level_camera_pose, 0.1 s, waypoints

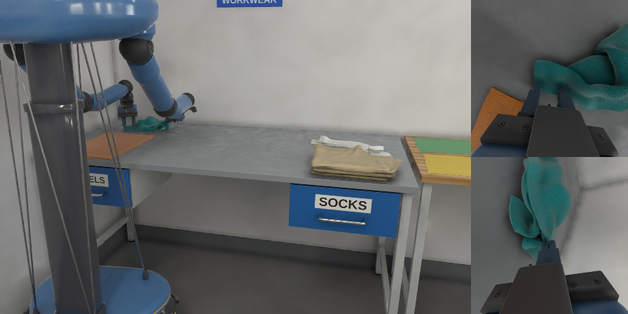R -357 489 2253, -53 58 63, -37 -82 44, 2. L -554 517 2189, -2 98 21, 99 -1 12, 36. Base. Camera 1319, 0 30 96, 100 0 0
R411622813447558563463418544002 L362629797498598521599499512036 B500500500

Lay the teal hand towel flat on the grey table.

R411622813447557563464418544001 L362631798497598520599500512036
